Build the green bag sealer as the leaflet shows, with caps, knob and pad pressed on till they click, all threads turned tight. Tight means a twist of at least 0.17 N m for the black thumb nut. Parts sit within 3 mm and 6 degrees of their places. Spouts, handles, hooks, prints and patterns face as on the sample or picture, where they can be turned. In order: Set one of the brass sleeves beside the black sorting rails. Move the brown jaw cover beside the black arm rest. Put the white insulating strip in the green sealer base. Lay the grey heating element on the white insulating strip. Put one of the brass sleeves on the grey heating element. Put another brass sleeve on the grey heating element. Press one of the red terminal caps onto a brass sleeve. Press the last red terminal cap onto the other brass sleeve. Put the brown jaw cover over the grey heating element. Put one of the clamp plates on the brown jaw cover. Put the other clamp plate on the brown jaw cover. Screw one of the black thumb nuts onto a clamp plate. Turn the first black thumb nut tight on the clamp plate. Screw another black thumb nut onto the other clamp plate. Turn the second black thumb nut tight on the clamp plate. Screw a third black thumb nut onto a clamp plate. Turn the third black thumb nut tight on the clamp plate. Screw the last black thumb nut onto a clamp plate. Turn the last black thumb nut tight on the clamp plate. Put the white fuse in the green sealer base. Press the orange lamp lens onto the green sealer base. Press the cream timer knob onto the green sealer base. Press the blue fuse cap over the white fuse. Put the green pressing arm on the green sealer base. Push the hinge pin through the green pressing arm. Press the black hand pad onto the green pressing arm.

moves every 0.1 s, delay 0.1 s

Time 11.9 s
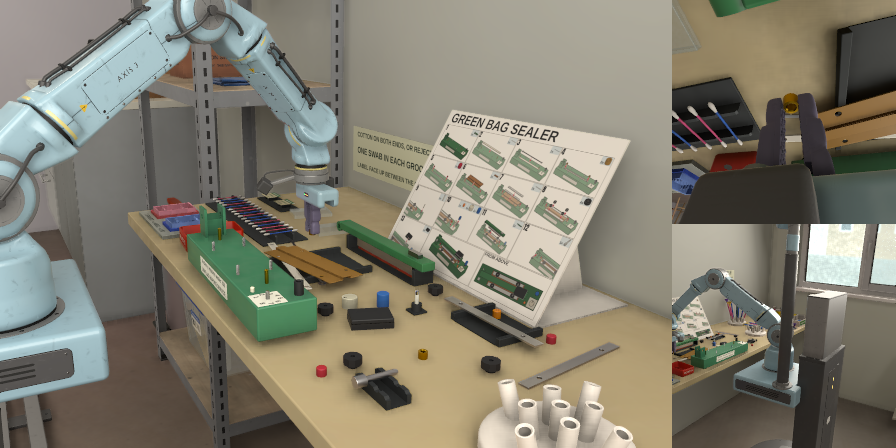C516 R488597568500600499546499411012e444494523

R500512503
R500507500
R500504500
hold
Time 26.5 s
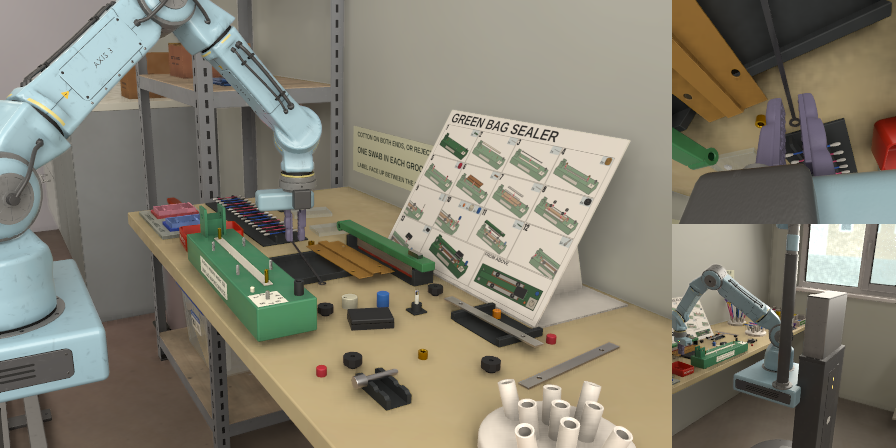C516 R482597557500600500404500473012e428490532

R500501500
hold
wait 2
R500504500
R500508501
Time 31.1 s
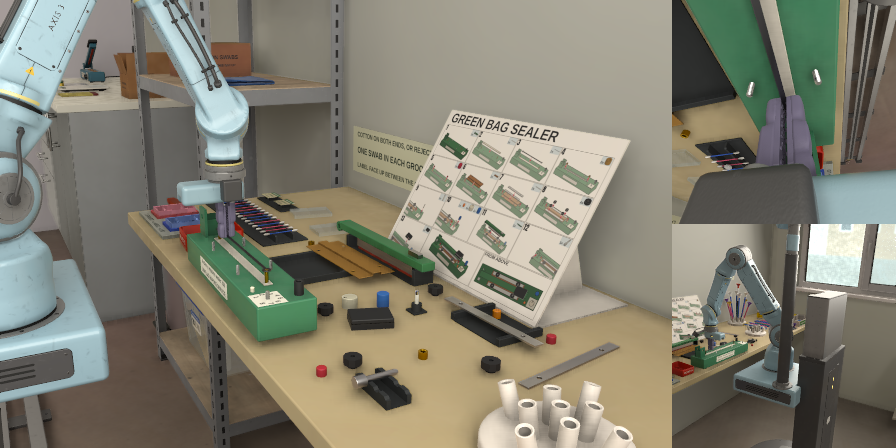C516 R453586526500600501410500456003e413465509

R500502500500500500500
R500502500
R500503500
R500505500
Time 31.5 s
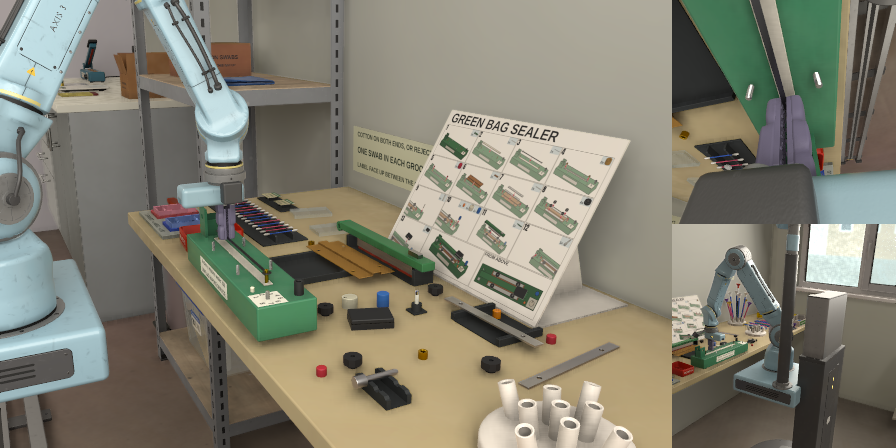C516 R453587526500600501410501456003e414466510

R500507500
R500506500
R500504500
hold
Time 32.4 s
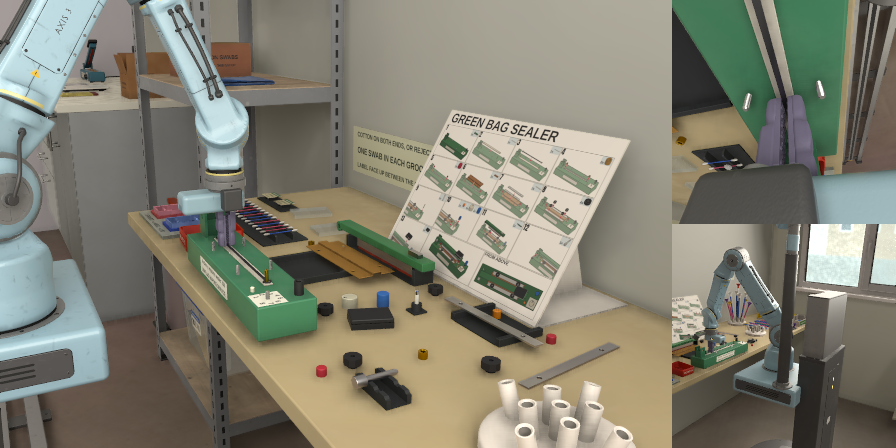C516 R453589526500600501410500456008e416467511

hold
hold
R502498501
R503494502
R503490504
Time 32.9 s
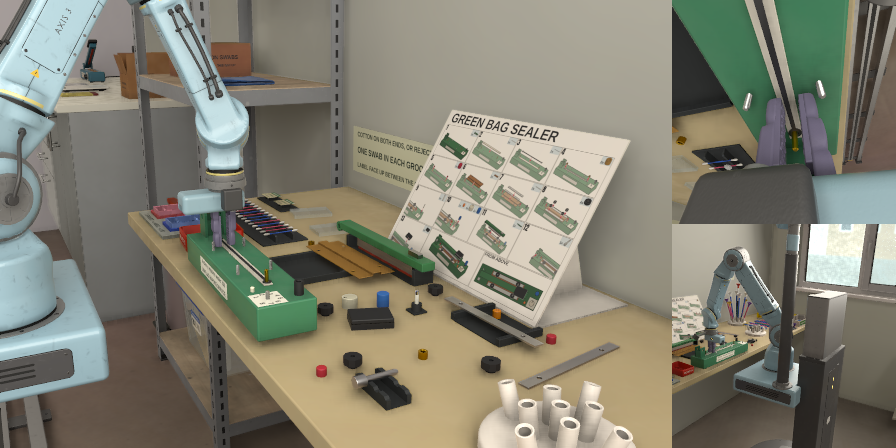C516 R454589526500600501410500456012e416467511

R509487511500499500508
R519486523500498500500
R526489532500497500500
R529494536
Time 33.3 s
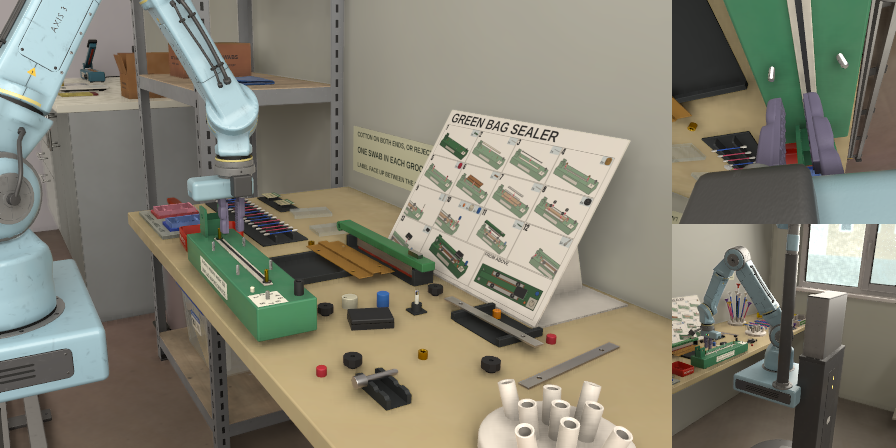C516 R457584530500600501411500455016e414467512

R531498538500498500500
R532502539499497499500
R532505538500497499500
R531509538500497500500
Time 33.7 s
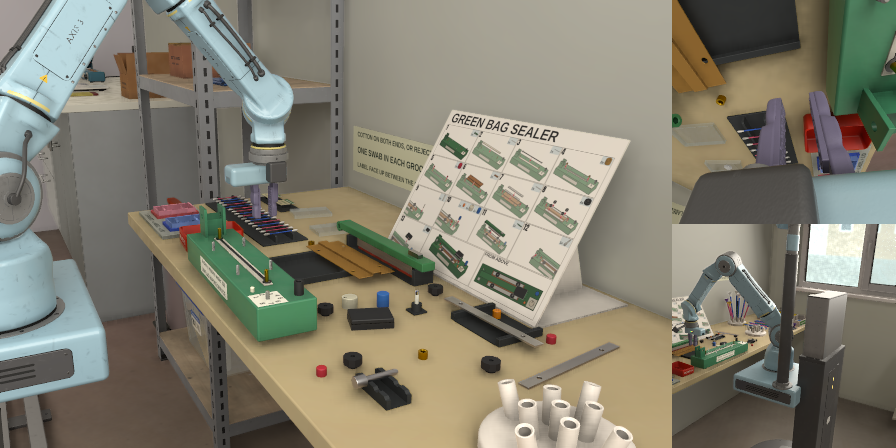C516 R472582548500600500413500451020e419475521

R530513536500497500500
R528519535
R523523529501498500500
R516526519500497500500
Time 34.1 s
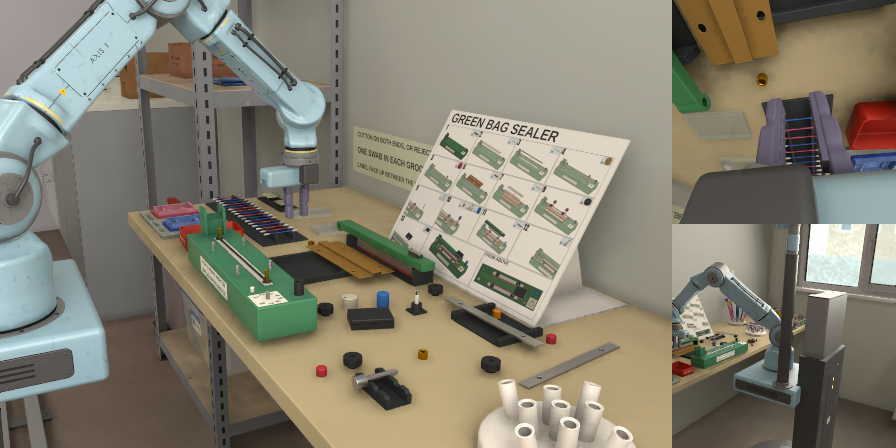C516 R485588564500600499415500448020e428489531

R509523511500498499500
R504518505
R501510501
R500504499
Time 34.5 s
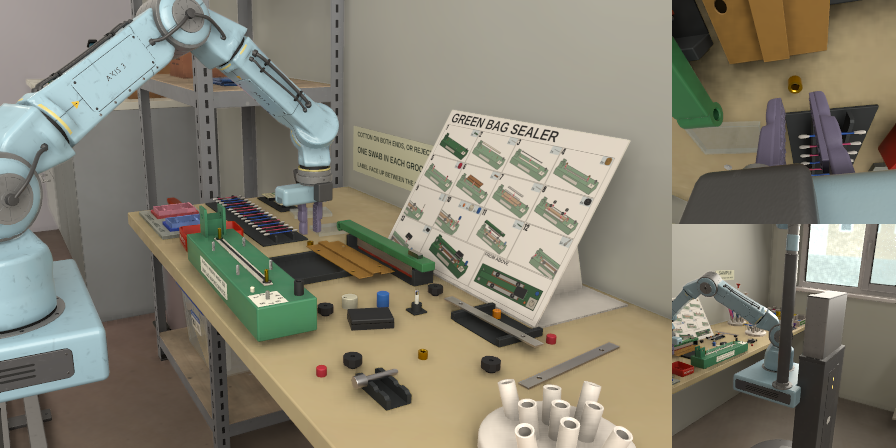C516 R490597570501600499416500445020e433499536

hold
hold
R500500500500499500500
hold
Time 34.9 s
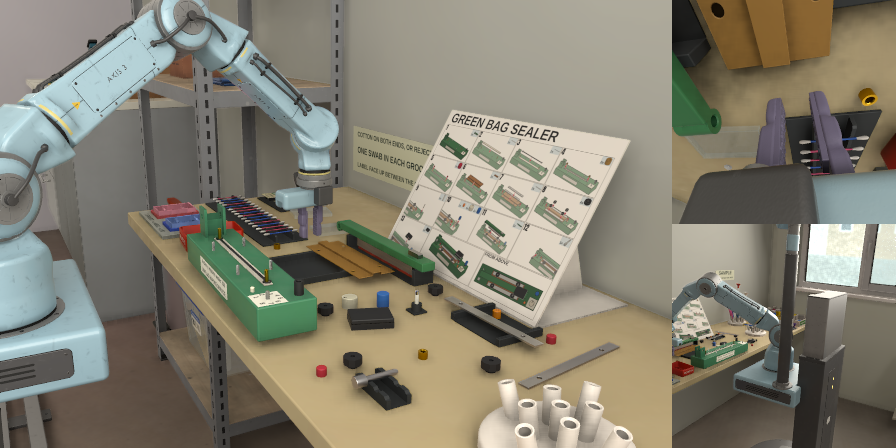C516 R490598570501600499416500445020e433499536

hold
R495498499
R488496497
R477493495
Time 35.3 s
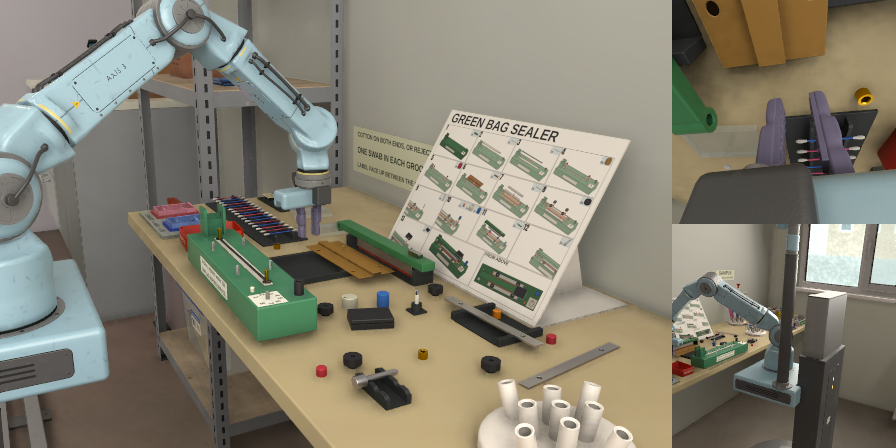C516 R488598570501600499417500445020e433499536

R470493493
R469496492
R474501493
R484506496
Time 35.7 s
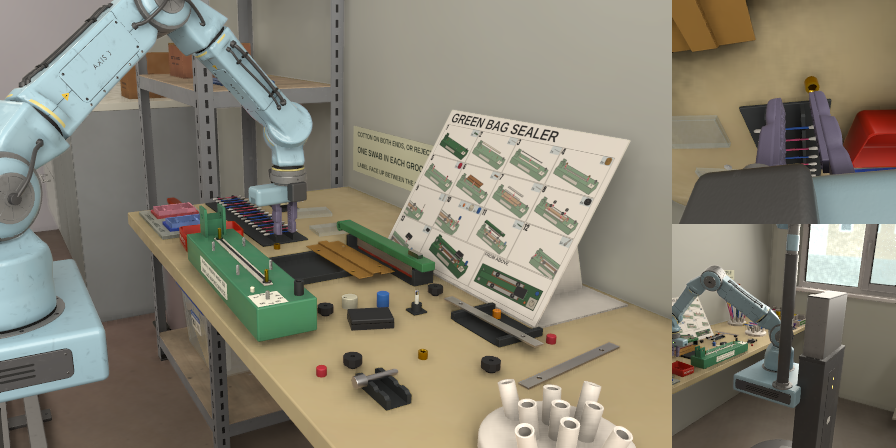C516 R476596567501600500417501445020e425491535

R494508499
R499506500
hold
hold
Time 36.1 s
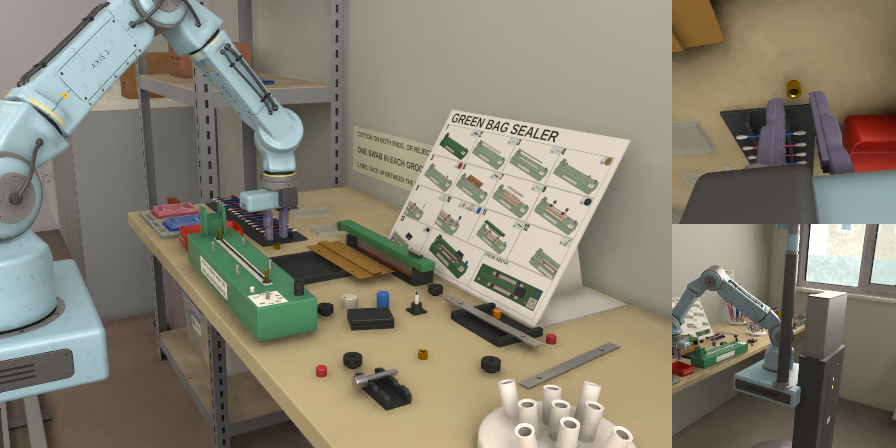C516 R473599566501600500417500445020e424490535

hold
R501504499
R501508499
R500510499
R499509500500501500480
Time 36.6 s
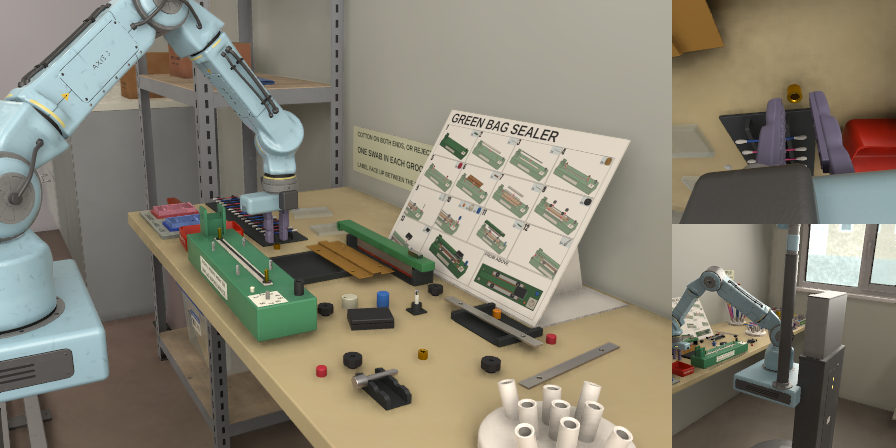C516 R473600566501600499417500445020e424491536

R499506500
R498502499
hold
hold
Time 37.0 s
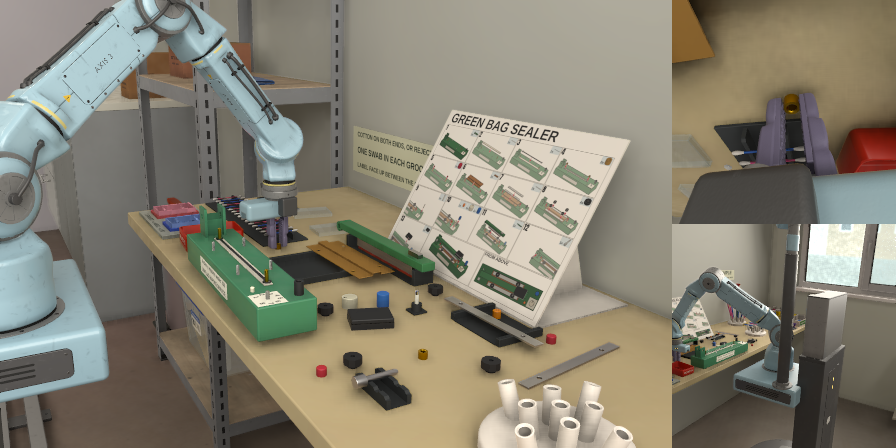C516 R473603566501600499416500446013e425493536

hold
hold
hold
R500492500e501494494
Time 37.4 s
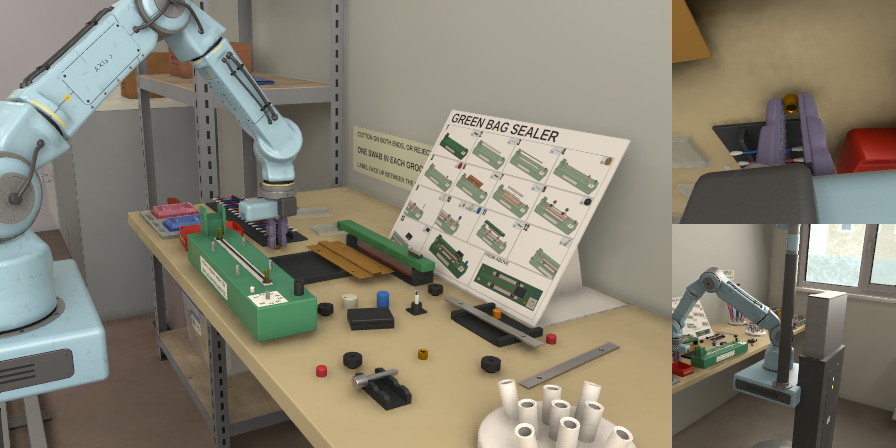C516 R473603565501600499416500445012e425492536

R499483499500499500500e497488491
R495471493
R489462487500499500500
R484458479500498500500
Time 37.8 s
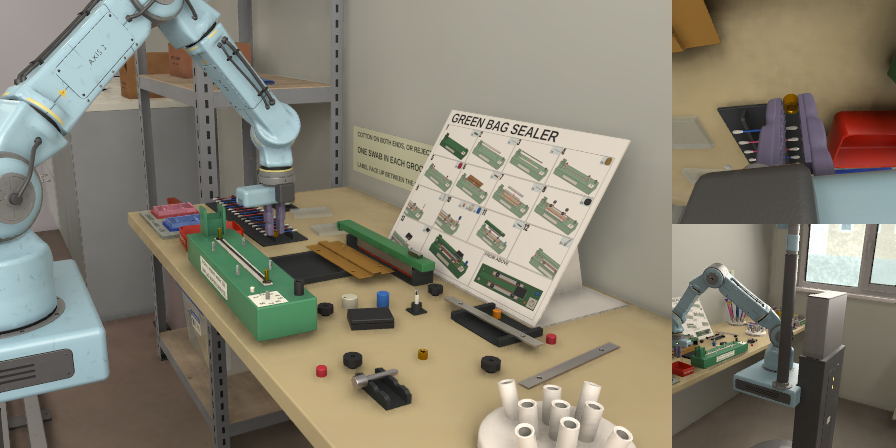C516 R471593564501600500417501445012e423487533

R480462474500498500500
R477467469499498500500
R474473466499498500500
R472482463
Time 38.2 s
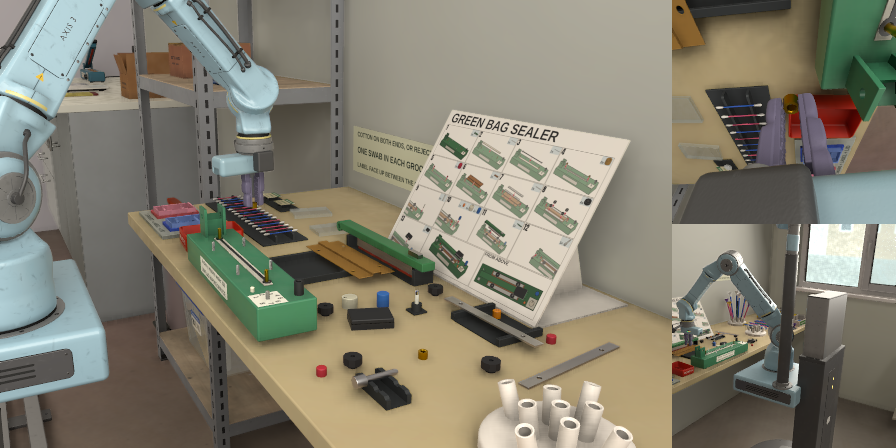C516 R462577551501600500419501442012e413472520

R471492463500498501500
R477508471
R486520481499498500500
R493522491
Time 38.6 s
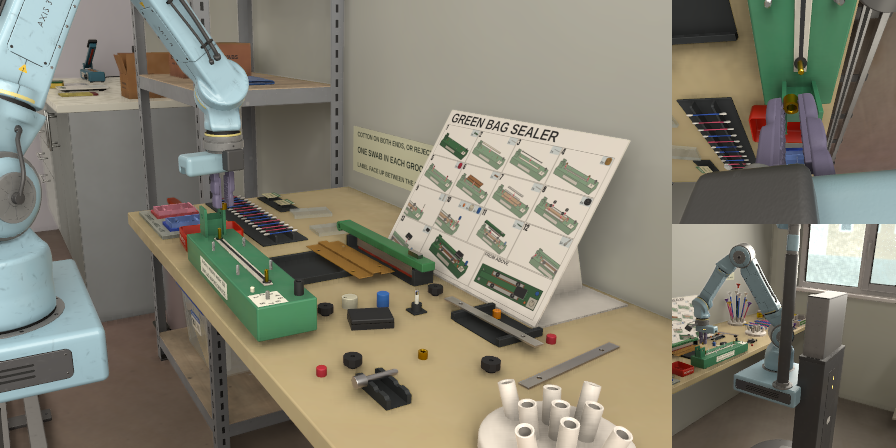C516 R451577537501600500420501440012e406463509

R498515497
R500508500
hold
hold
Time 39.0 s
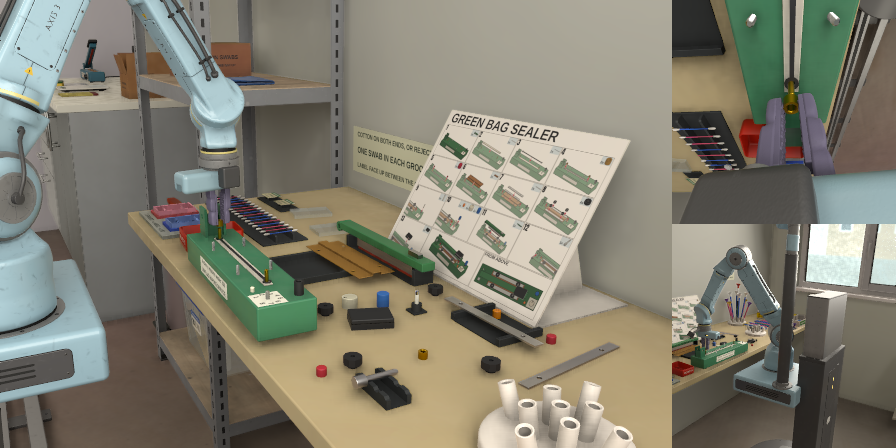C516 R450583536501600499421500439012e409465512

hold
R500501500
R500502500501500500500
R500504500
R500506499
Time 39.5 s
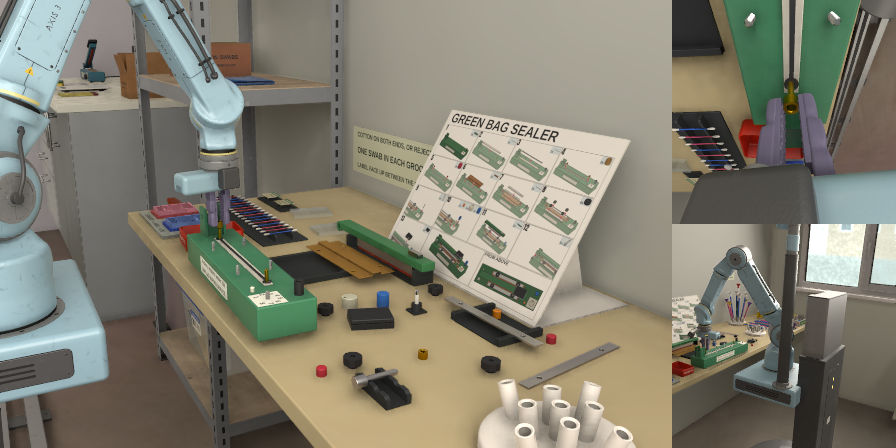C516 R450583536501600500421501439012e409465512

R500510500
R500512500
R500510500
R500505500
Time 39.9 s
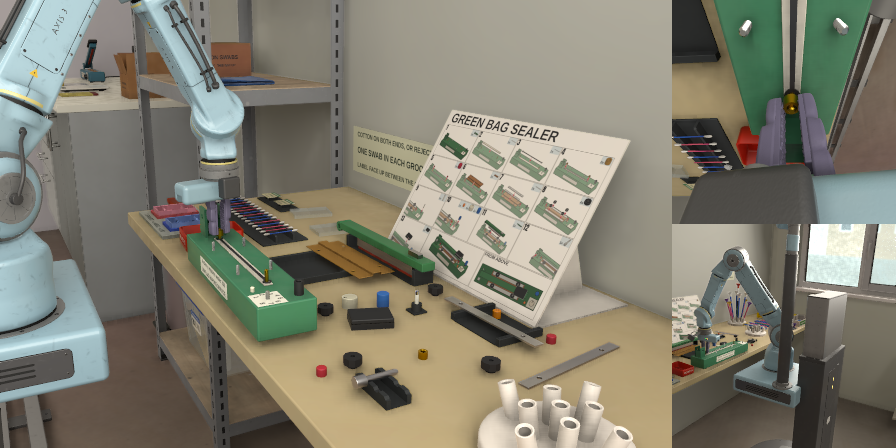C516 R450588536501600500421501439012e411467514

hold
hold
R500500500500500500510
R500500500500500500506
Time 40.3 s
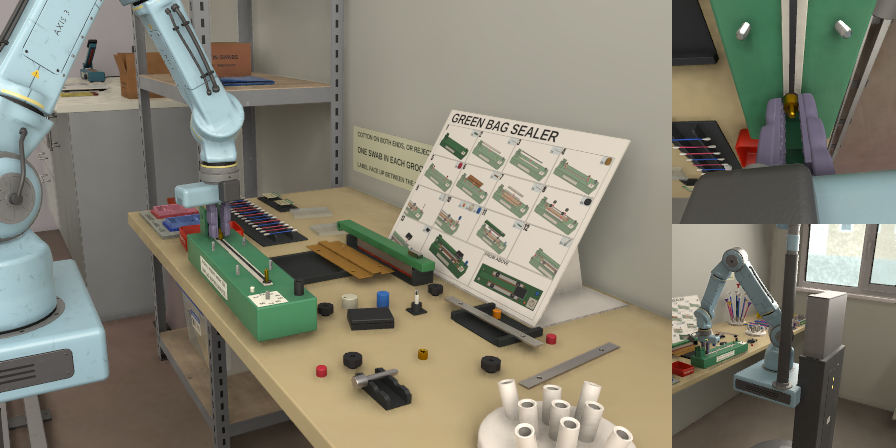C516 R450588536501600500421501439012e412468514

hold
hold
hold
R502499501
R503495500
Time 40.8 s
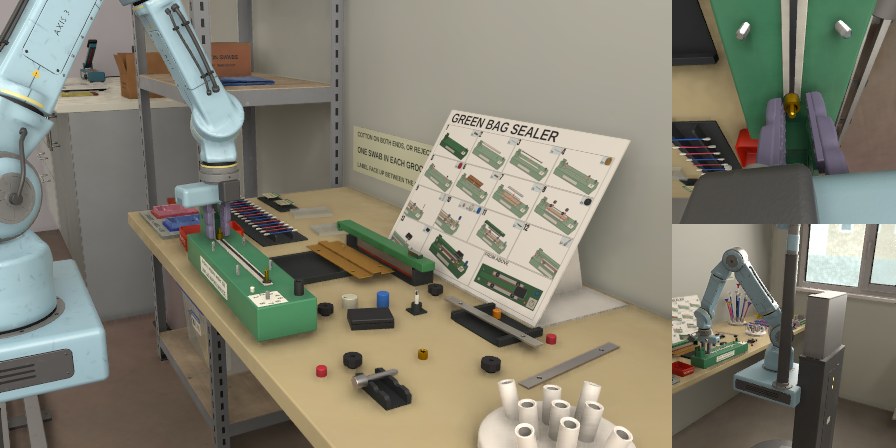C516 R450588536501600500421501439018e412468514

R505489496
R512487487500499500503
R524489475500497501500
R533493466500496501500
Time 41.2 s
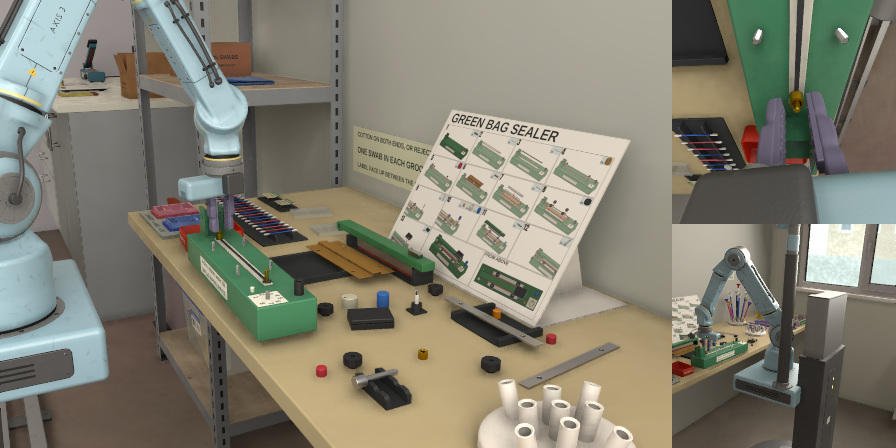C516 R453584534501600500421501439018e412466511

R536496462500496500500
R536499462500495500500
R537500461500495500500
R537501461500495499500
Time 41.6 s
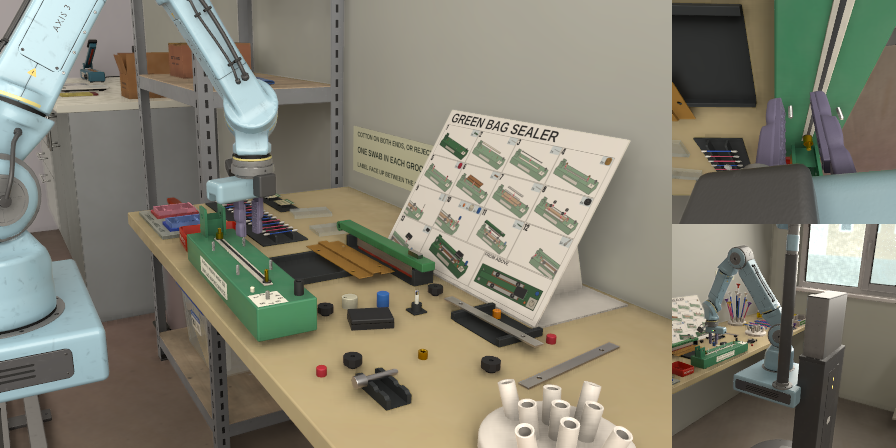C516 R468582517500600500425500434021e422466502

R537502461499495499500
R537503461499495500500
R537503461500495500500
R537504461500495500500
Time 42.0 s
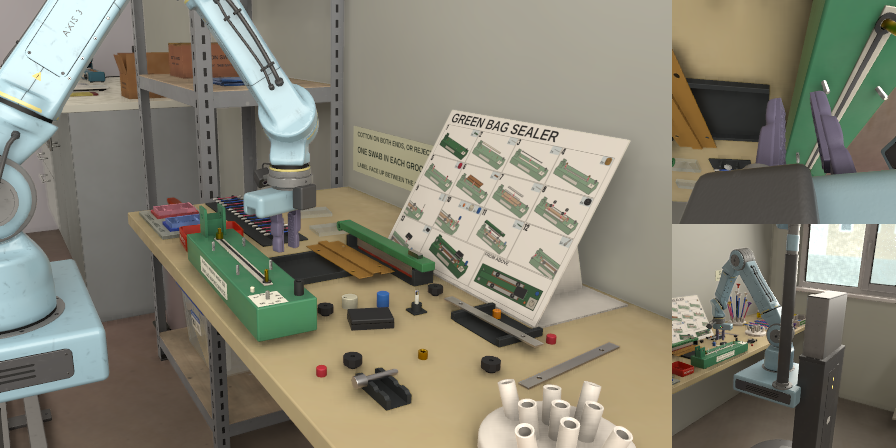C516 R482583502500600499430500429021e433469494

R537505462500495500500
R537506462500495500500
R537506461500494499500
R537508461500495499500
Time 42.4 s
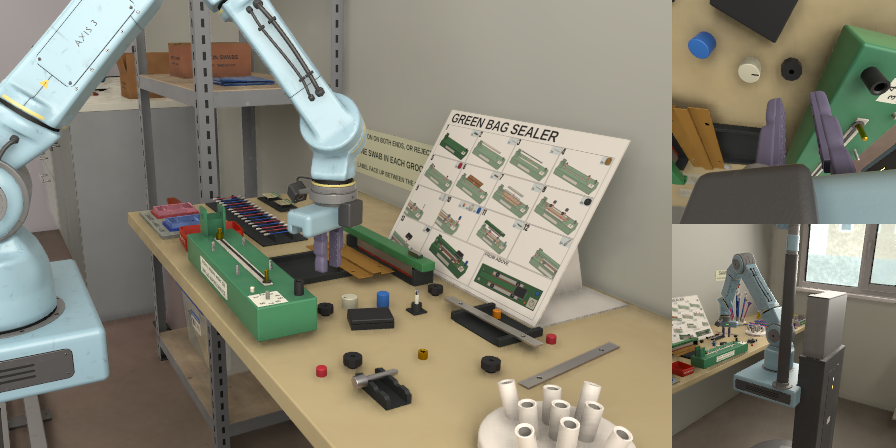C516 R501585483500600500437499422021e445474485

R537509461500495500500
R537511462500495500500
R535512463500495499500
R532514465500495499500
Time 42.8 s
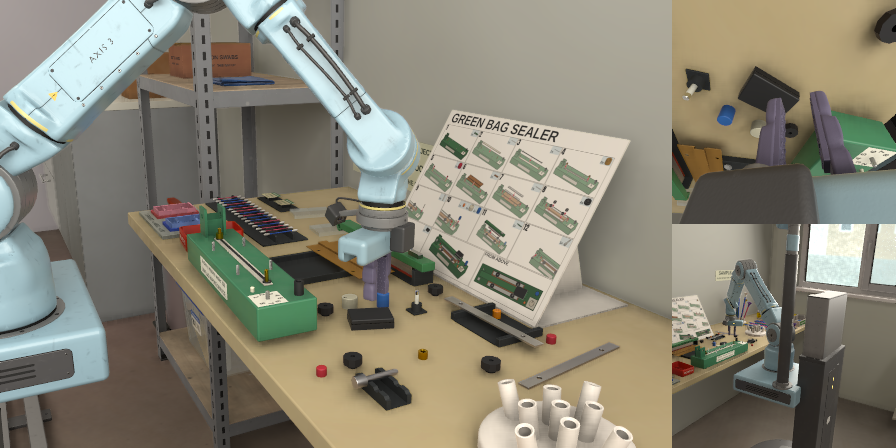C516 R517589465500600500444499417021e457483475

R527517472500496500500
R519517481500497500500
R509515490
R503510496
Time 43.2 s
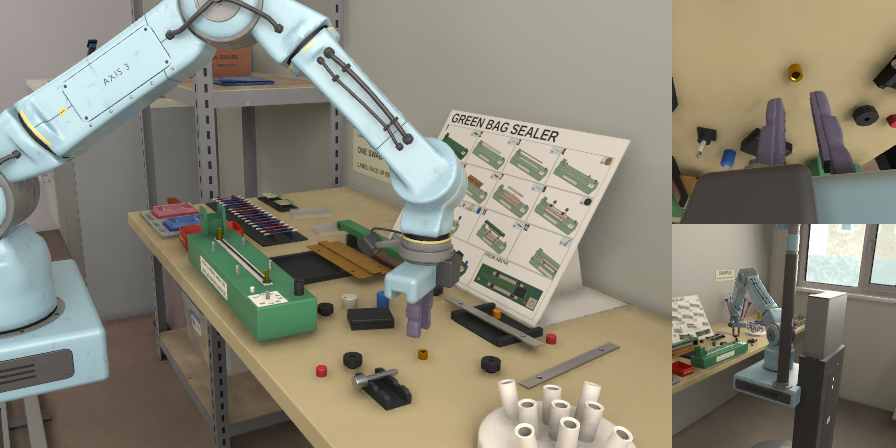C516 R529596453500600499449499414021e466494467

hold
hold
hold
R499504500499499500500
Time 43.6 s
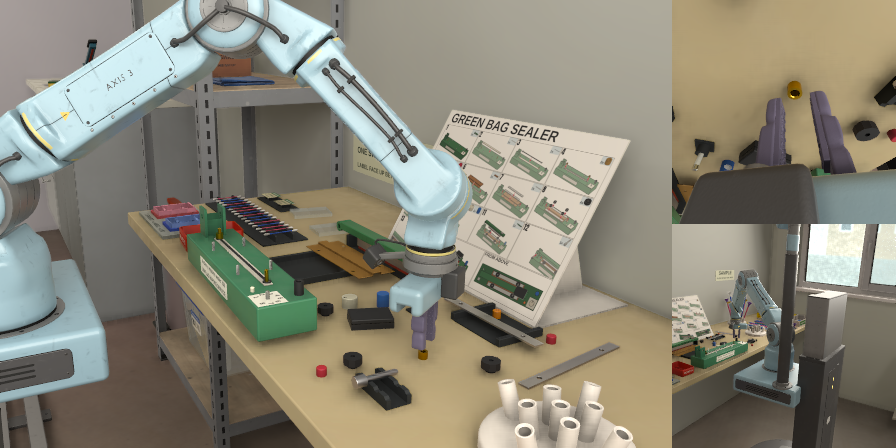C516 R529599452500600499449500414021e468496466

R499508499
R499511500
R499510500500500500479
R500506499
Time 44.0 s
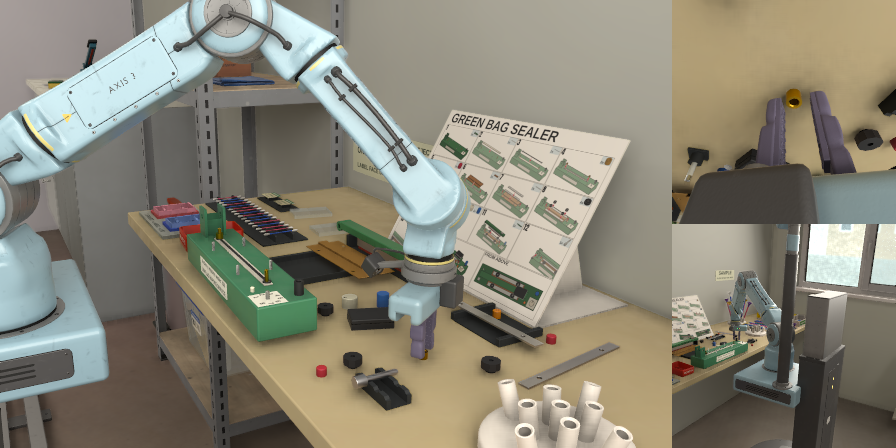C516 R529602452500600499450499413021e469497466

R499502498
R499500498
hold
hold
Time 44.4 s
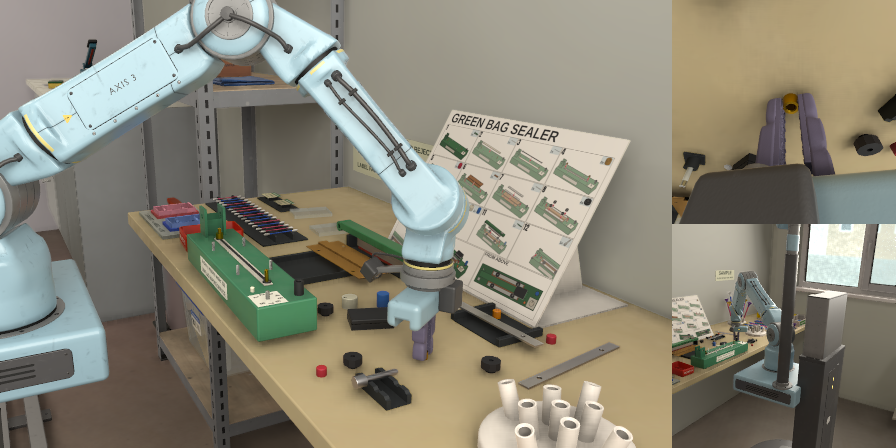C516 R529603451500600499450499413011e469498466

hold
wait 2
R499492501
R497482502
R487472508
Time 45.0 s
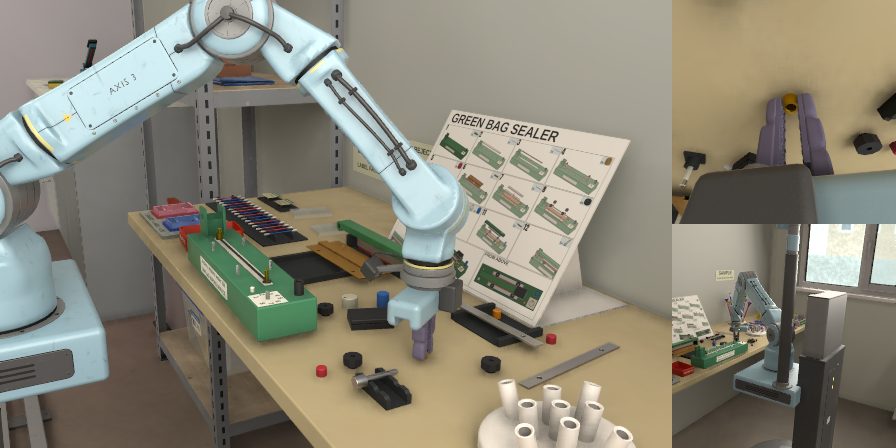C516 R529602451500600499450499413011e469497466

R476467514
R466468520500499500500
R461474523
R457480525
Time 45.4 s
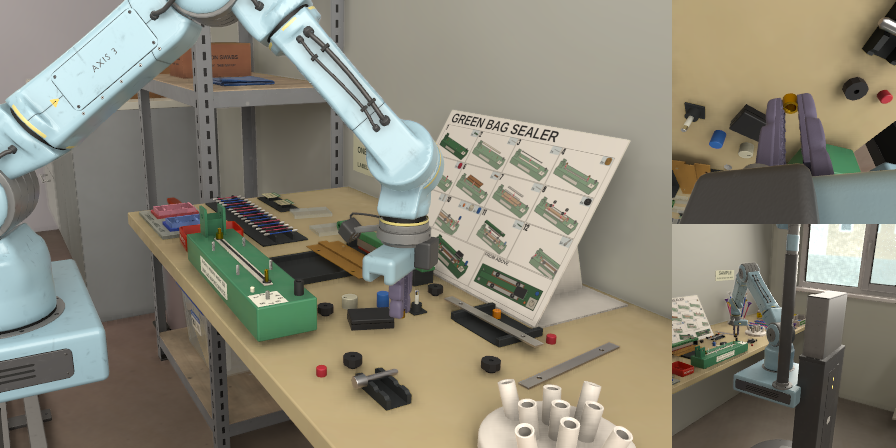C516 R519589457501600499451499413011e459484470

R456483526
R455486527
R454489527500499501500
R454493527
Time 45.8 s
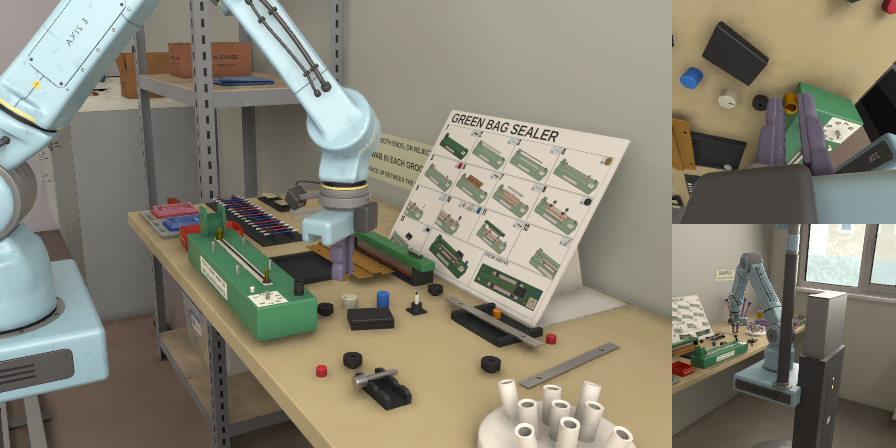C516 R502582467501600499451499413011e444471476

R455496527
R460500524
R467505519
R480509511500499500500
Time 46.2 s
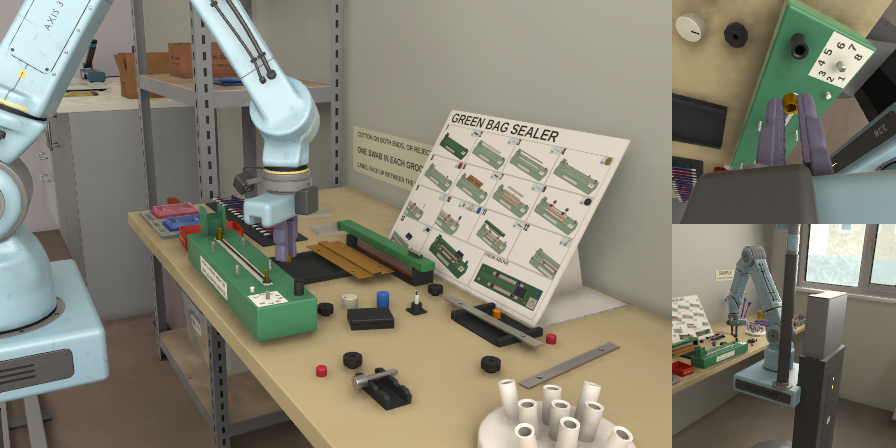C516 R480579480500600499451499413011e430463481

R491510505
R497506502
hold
hold
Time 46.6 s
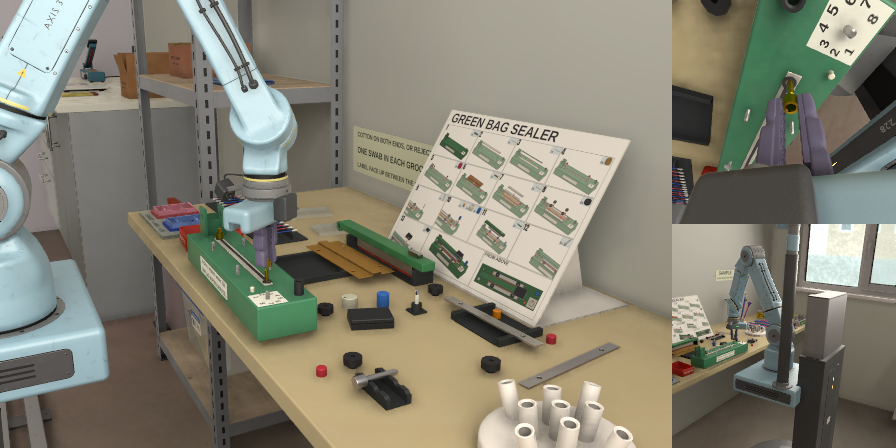C516 R475583483500600499452499412011e430463482

hold
R501501499
R500503499
R500505500
R500506500
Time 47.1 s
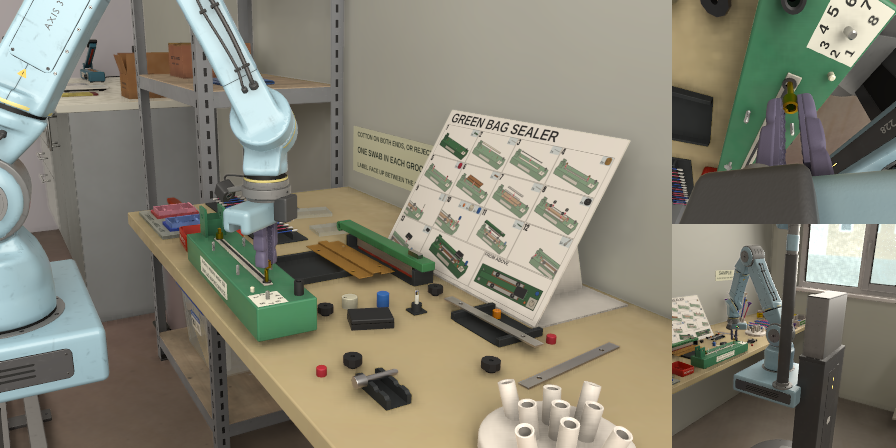C516 R475583483501600499452499412011e430464482

R500509500
R500512500
R500510500
R500505500
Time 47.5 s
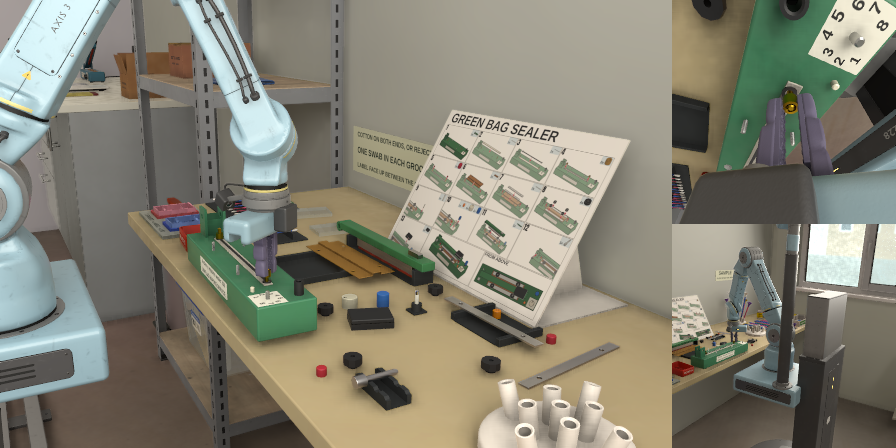C516 R475587483500600499452499412011e434466483

hold
hold
R500500500500500501510
R500500500500500501506
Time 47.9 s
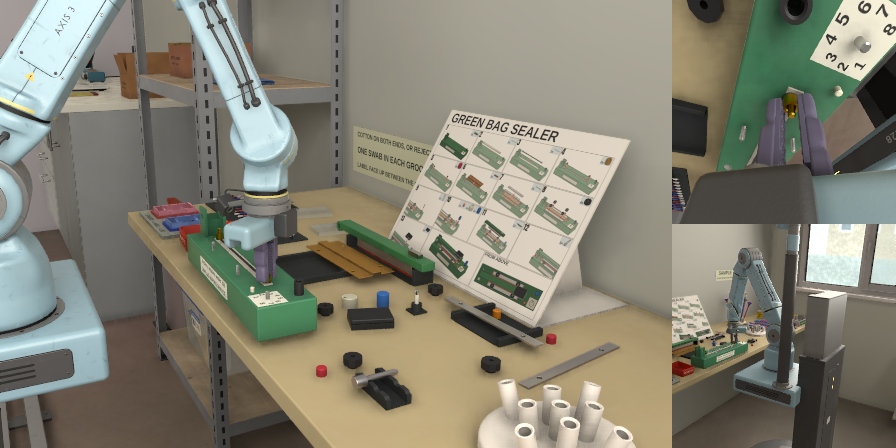C516 R475588483500600499452499412011e435466483

R500501500500500500500
hold
R500500500
R501498501
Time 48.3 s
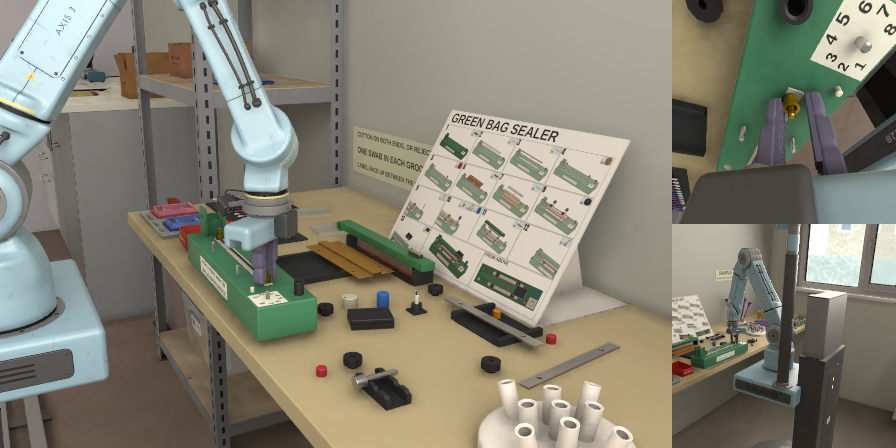C516 R475589483500600499452499412017e435466483

R501496502
R501491501
R503485496500500500504
R509481483500501500500
